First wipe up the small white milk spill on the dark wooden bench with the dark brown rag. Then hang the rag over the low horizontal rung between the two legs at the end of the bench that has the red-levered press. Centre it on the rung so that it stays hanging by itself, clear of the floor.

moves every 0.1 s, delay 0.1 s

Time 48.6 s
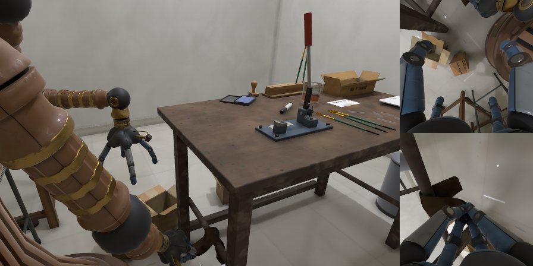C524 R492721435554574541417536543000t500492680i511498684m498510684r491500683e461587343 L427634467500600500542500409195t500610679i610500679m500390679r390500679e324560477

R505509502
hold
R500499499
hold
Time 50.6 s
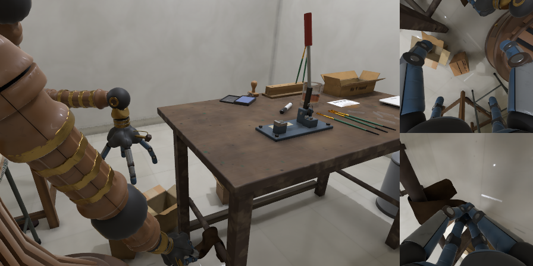C524 R493724436552575540416534543000t500492680i511498684m498510684r491500683e460586347 L427634467500600500542500409195t500610679i610500679m500390679r390500679e324560477

Rt500499494i488502488m502488488r512500488
Rt500478498i518502497m502519497r479500495
Rt500478500i519503494m502526495r473501497
Rt500481502i531503498m502533498r471501500
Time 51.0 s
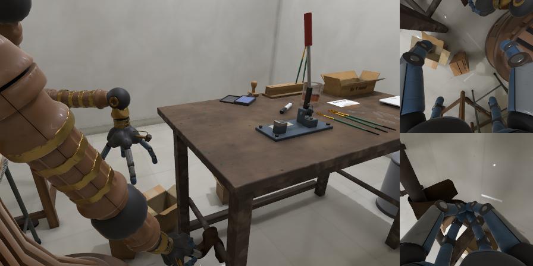C524 R493724436552575540416534543027t500474678i520499679m500521679r478499678e460586347 L427634467500600500542500409195t500610679i610500679m500390679r390500679e324560477

Rt500491501i516501499m500516499r486501500
Ri507500500m500503500r497500499
R499499500500500501500i498500500
R491498498499500501500r501500500
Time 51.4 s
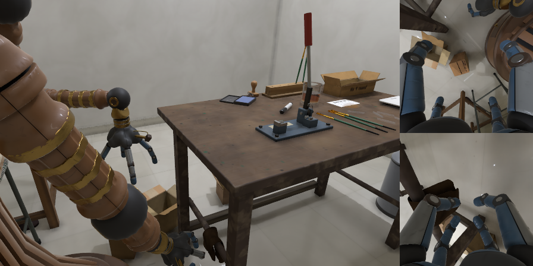C524 R493724436551576540416534543051t500466679i536500678m500536678r465500679e460586347 L427634467500600500542500409195t500610679i610500679m500390679r390500679e324560477

R482497495497501501500i499500501
R476495493496501500500
R473493493496501500500e500503491
R470491492496501501500e500503490
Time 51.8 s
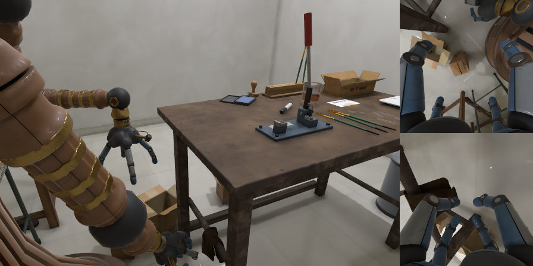C524 R483722434551578536416535542050t500465679i535500679m500535678r465500679e460588342 L427634467500600500542500409195t500610679i610500679m500390679r390500679e324560477

R470490492495501501500e498504490
R480493495
hold
hold
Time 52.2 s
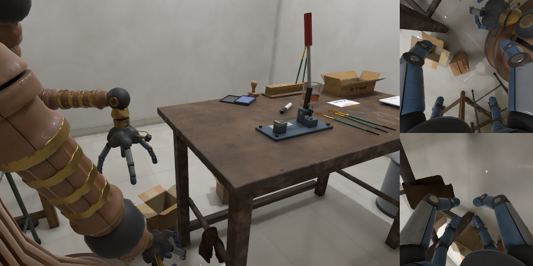C524 R474719431551580532416537541050t500465679i535500679m500535678r465500679e460589339 L427634467500600500542500409195t500610679i610500679m500390679r390500679e324560477

hold
hold
hold
R499499499
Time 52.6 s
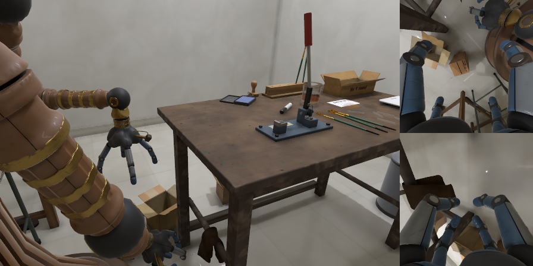C524 R475720431551580532416537541050t500465679i535500679m500535678r465500679e460589339 L427634467500600500542500409195t500610679i610500679m500390679r390500679e324560477

hold
hold
hold
hold
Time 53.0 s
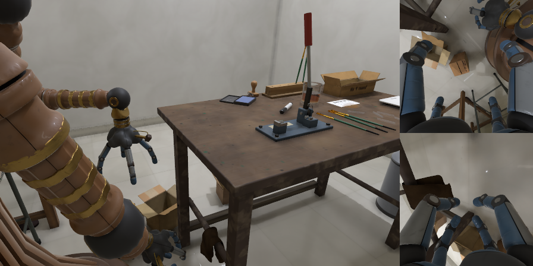C524 R474720431551580532416537541050t500465679i535500679m500535678r465500679e460589339 L427634467500600500542500409195t500610679i610500679m500390679r390500679e324560477

hold
hold
hold
hold
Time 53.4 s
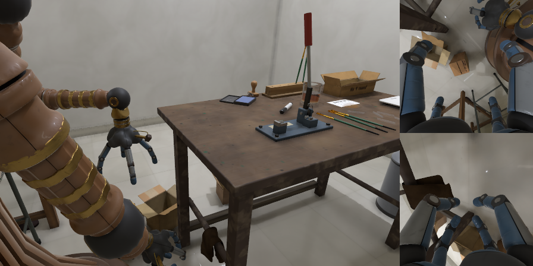C524 R474720431551580532416537541050t500465679i535500679m500535678r465500679e460589339 L427634467500600500542500409195t500610679i610500679m500390679r390500679e324560477

hold
hold
hold
hold
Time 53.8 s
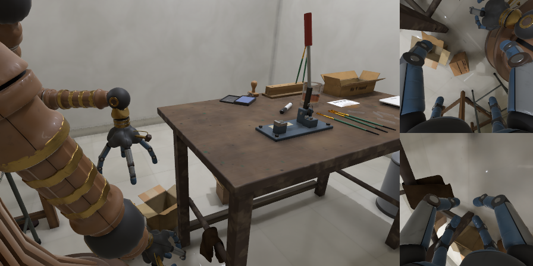C524 R474720431551580532416537541050t500465679i535500679m500535678r465500679e460589339 L427634467500600500542500409195t500610679i610500679m500390679r390500679e324560477

hold
hold
hold
hold
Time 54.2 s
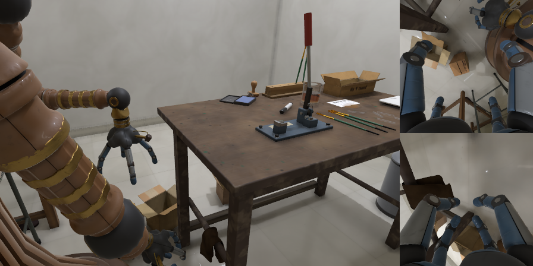C524 R474720431551580532416537541050t500465679i535500679m500535678r465500679e460589339 L427634467500600500542500409195t500610679i610500679m500390679r390500679e324560477

hold
hold
hold
hold
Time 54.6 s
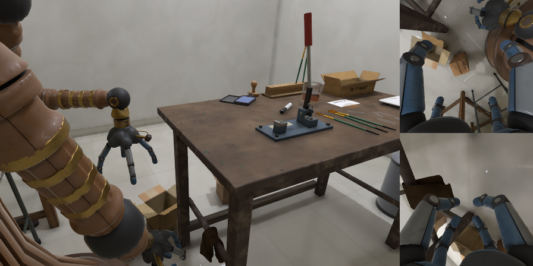C524 R474720431551580532416537541050t500465679i535500679m500535678r465500679e460589339 L427634467500600500542500409195t500610679i610500679m500390679r390500679e324560477

hold
hold
hold
hold
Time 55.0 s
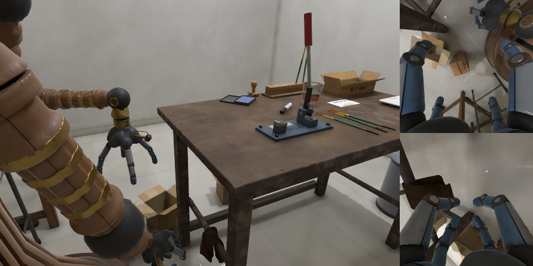C524 R474720431551580532416537541050t500465679i535500679m500535678r465500679e460589339 L427634467500600500542500409195t500610679i610500679m500390679r390500679e324560477

done
